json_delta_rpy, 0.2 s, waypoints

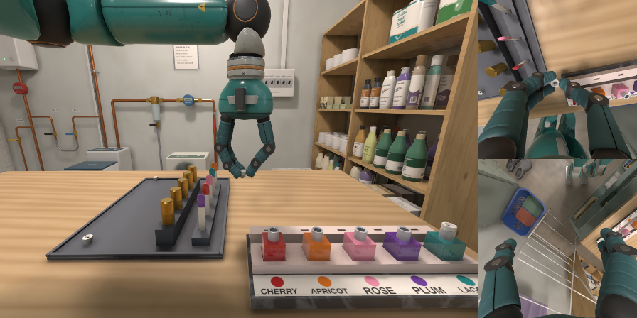R 329 -270 377, 0 0 -100, 0 100 0, 126, tips 0 -75 146, 12 74 147, -12 74 147. L 425 306 131, 0 1 -100, 51 -86 0, 4, tips 0 11 146, 12 -10 147, -12 -11 146. Base. Head 45 14. Camera 174 67 236, 68 69 -25, 71 -70 0

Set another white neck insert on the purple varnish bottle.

{"right": {"position": {"x": -0.1, "y": 0.8, "z": 0.6}, "rotation": {"roll": 0.3, "pitch": -0.1, "yaw": 0.0}, "index": {"index_x": 0.0, "index_y": -0.1, "index_z": 0.0}, "middle": {"middle_x": 0.0, "middle_y": -0.1, "middle_z": 0.0}}, "left": {"position": {"x": 35.9, "y": -91.7, "z": 0.0}, "rotation": {"roll": -0.2, "pitch": 0.0, "yaw": 0.0}, "grip": 0.00, "thumb": {"thumb_x": 0.0, "thumb_y": -4.3, "thumb_z": -2.4}, "index": {"index_x": 0.0, "index_y": 3.3, "index_z": -1.3}, "middle": {"middle_x": 0.0, "middle_y": 4.5, "middle_z": -1.7}}, "base": {"forward": -0.1, "left": 0.1, "turn_left": 0.0}, "head": {"pan": -0.1, "tilt": 0.0}}
